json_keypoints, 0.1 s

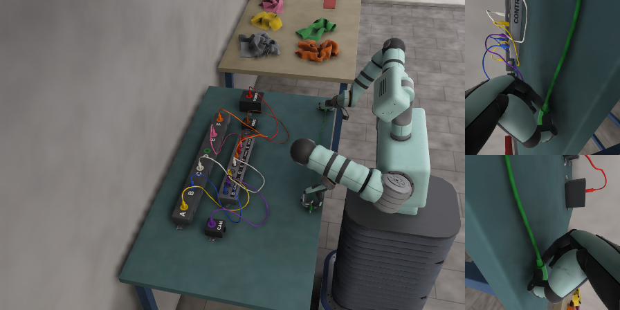R 322 -550 864, 3 -58 -82, 100 1 3, 4, tips 14 26 91, 15 49 92, 5 37 62. L 321 89 865, 1 57 -82, -100 -2 -2, 4, tips 15 -27 90, 15 -49 91, 5 -36 62. Base. Camera 278 1261 2275, 21 -69 -69, -97 -24 -5
{"right": {"points": [318.6, -481.3, 962.5, 310.1, -550.5, 864.1, 334.4, -550.2, 864.7], "thumb": [14.4, 26.1, 90.5], "index": [15.2, 49.3, 91.6], "middle": [5.1, 36.8, 62.3]}, "left": {"points": [320.6, 20.7, 963.1, 309.6, 89.2, 864.5, 333.3, 89.7, 865.0], "thumb": [14.6, -26.6, 90.3], "index": [15.2, -49.4, 91.5], "middle": [5.2, -36.2, 62.4]}, "base": [0.0, 0.0, 0.000]}

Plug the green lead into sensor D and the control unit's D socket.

{"right": {"points": [318.6, -480.8, 975.4, 312.0, -550.0, 877.0, 332.4, -549.8, 877.6], "thumb": [15.5, 32.9, 86.5], "index": [16.9, 43.0, 87.8], "middle": [5.0, 36.8, 59.8]}, "left": {"points": [320.6, 19.6, 977.0, 311.5, 88.1, 878.3, 331.4, 88.5, 878.8], "thumb": [16.6, -40.5, 82.8], "index": [18.1, -36.7, 83.1], "middle": [5.2, -36.2, 60.0]}}
